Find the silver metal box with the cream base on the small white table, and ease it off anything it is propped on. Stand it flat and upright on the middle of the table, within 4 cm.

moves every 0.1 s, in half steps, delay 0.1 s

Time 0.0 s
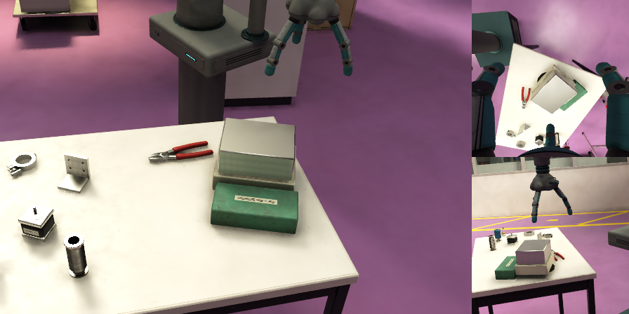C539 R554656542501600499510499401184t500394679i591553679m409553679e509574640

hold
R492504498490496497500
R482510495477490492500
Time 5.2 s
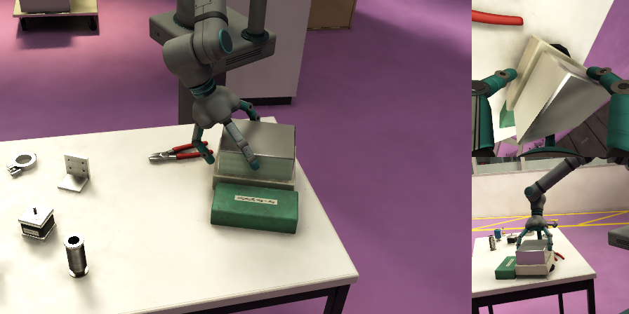C539 R518710521549587496587451492155t500418679i576543679m421545679e490592614

Rt500527499i457477497m543476499
hold
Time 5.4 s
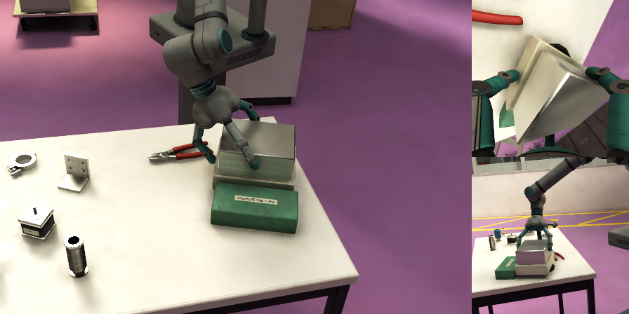C539 R518710521549587496587451492147t500424680i575541679m422543679e490592614

R497496501i457478496m543478498
R497488501
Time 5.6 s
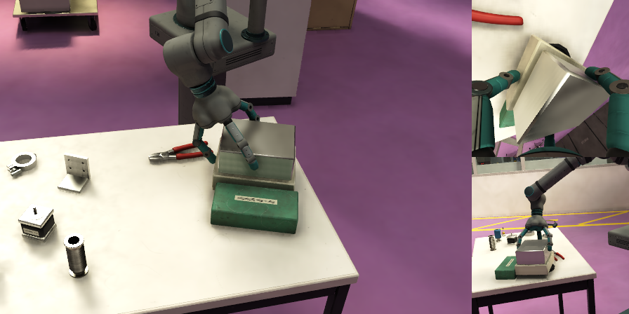C539 R518710521549587496587451492146t500424680i575540679m422542680e490592614

R498478499m543480498
R498466499i457480496
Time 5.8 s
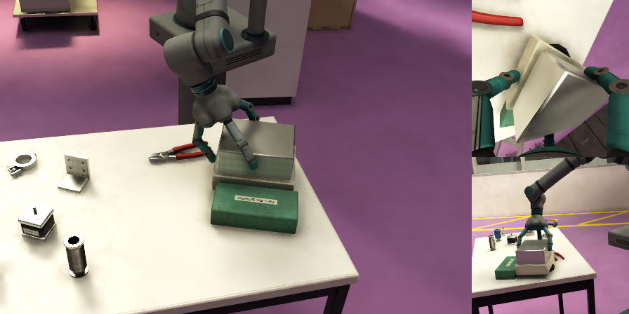C539 R518709521548588496587452492145t500424680i574538680m421539680e490591614

R501450498t500523498i458483496m545484498
R502438496i457487496m545486498
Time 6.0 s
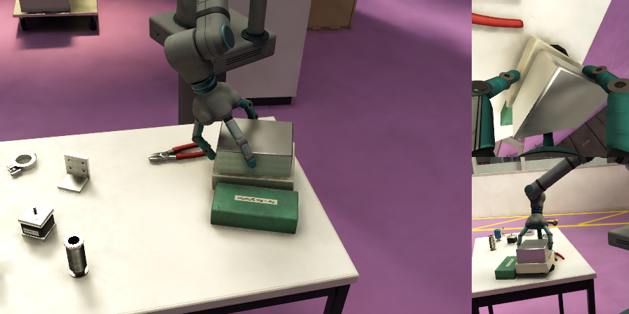C539 R518706522547588497588452491144t500424680i575534680m422537680e491590616

R498428495i458484496m543483498
R496440498
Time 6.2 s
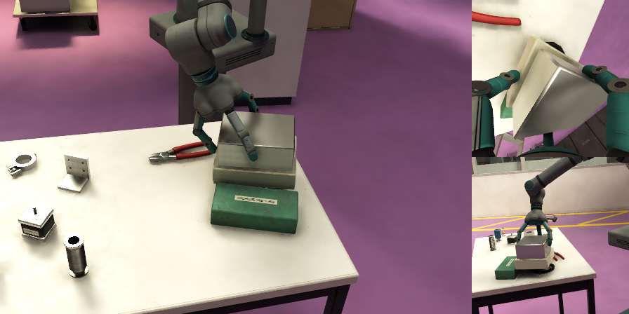C539 R518700522547588496588453492144t500424680i575535680m422538680e490588618

R497462496
hold
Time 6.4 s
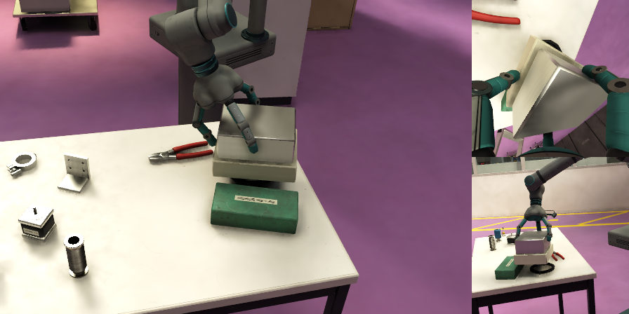C539 R518696521547588496588453492144t500424680i575534680m422537680e490586619

hold
hold
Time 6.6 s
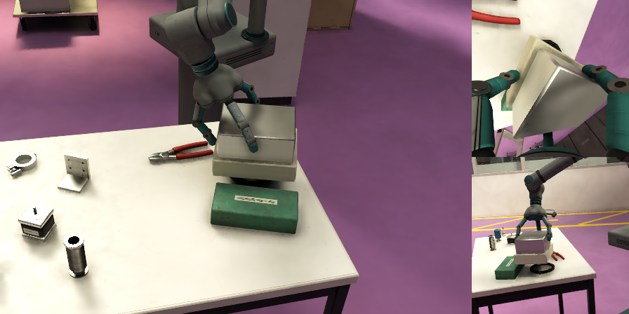C539 R518696521547588496588453492144t500423680i575534680m422537680e490587619

hold
R498490499499500493500
R496488500499504493500
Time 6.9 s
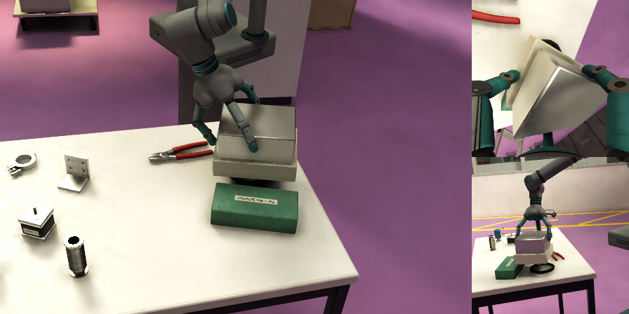C539 R518696521548588496588452492144t500423680i575534680m422537680e490587619

R487486502498510495500
R478484502500518496500
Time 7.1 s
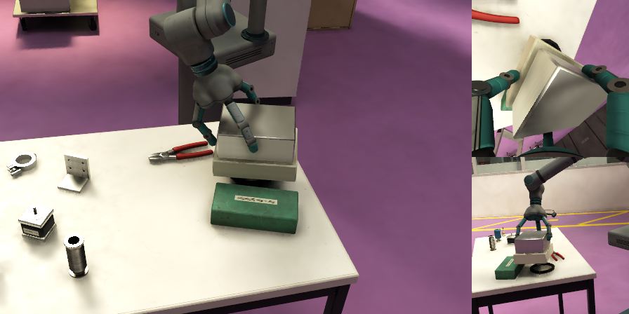C539 R518696521548587495587452490144t500423680i575534680m422537680e490586620

R470482500500524496500
R463482496500530496500i457486496m542484498
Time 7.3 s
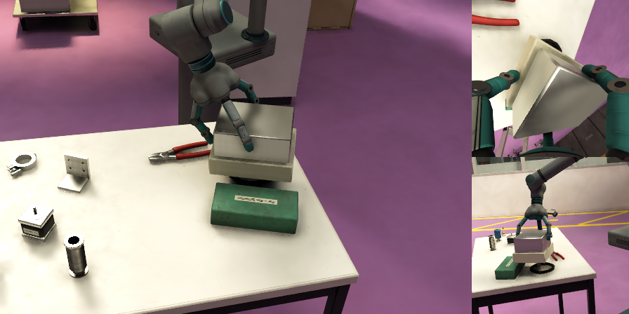C539 R515695521548587491586452483143t500423680i575534680m422537680e489584622

R457482495500534496500
R453482495500534496500
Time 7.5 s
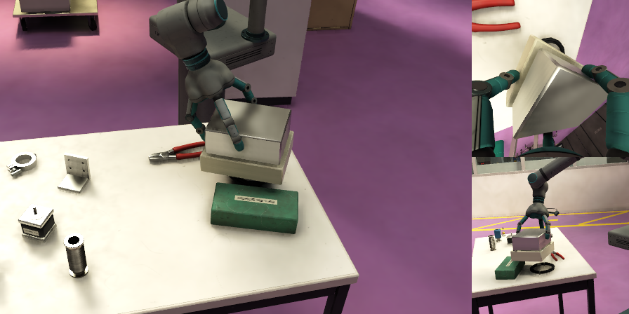C539 R511694520546587486583451472143t500423680i575534680m422537680e487582625

R447480492499534497500
R444482490499536497500
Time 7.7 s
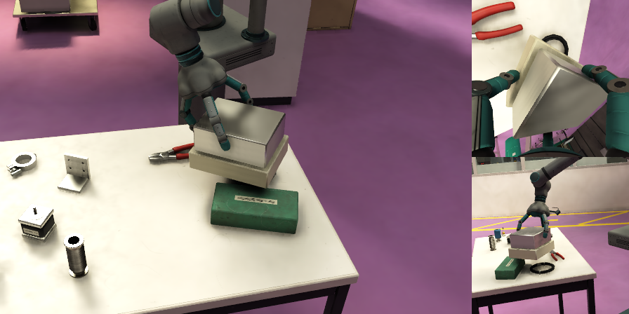C539 R505693519544587480578452461143t500423680i575534680m422537680e486581627

R445484488499536497500
R443486487499534497500
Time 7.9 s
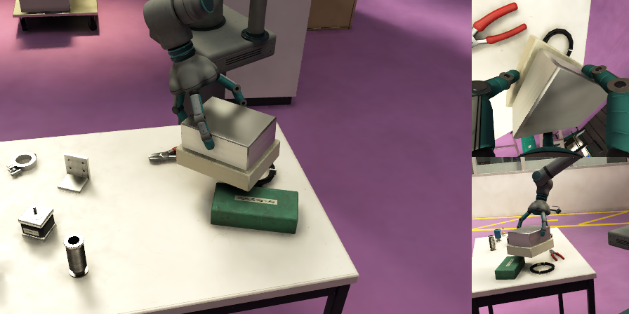C539 R499692518541588474572452450143t500423680i575534680m422537680e485580629

R441484487499534497500
R438486485498536499500
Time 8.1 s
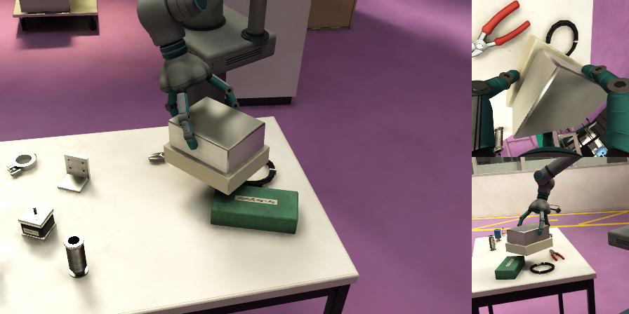C539 R493692516537588470565453441143t500423680i575534680m422536680e483579630

R441486484496536498500
R443488483496534498500
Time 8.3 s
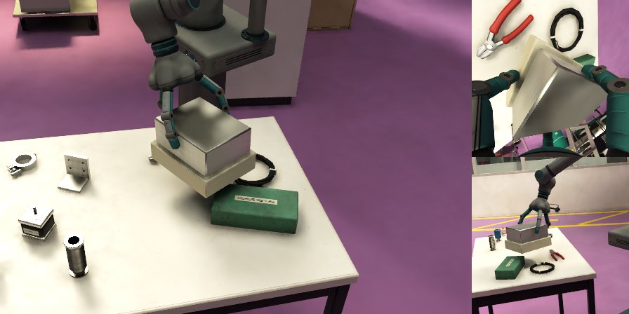C539 R486692514532588466556453432143t500423680i575534680m422536680e482579630

R444490481496534498500
R445492479498536499500
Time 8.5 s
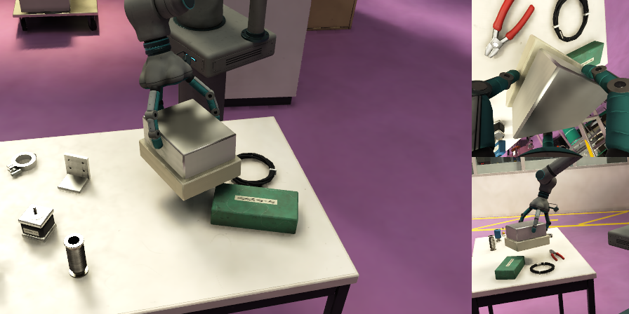C539 R479691512527588462546453425143t500423680i575534680m422536680e482579630

R447494480497536501500
R449496481496534500500
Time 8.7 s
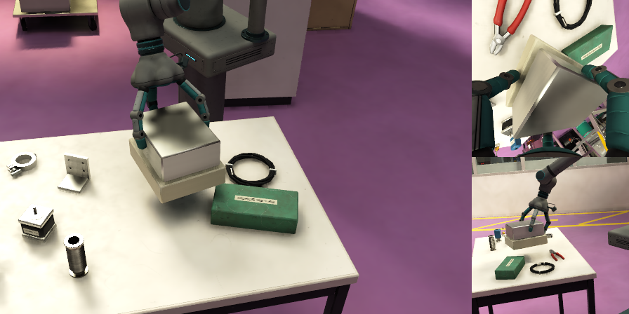C539 R473692510521589460535454418143t500423680i575534680m422536680e481579629

R455500482496534500500
R461502484496532500500
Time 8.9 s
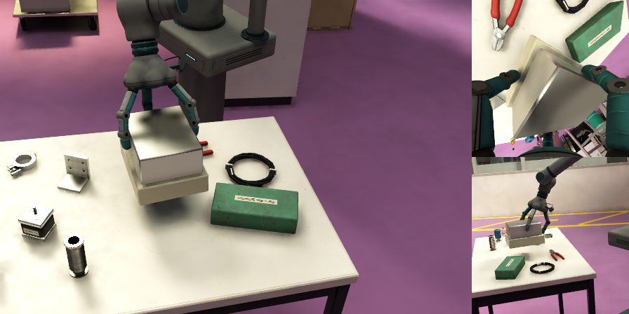C539 R467693508515589457524455414143t500423680i575534680m422536680e481580628

R467502485496528500500
R471506487497526501500
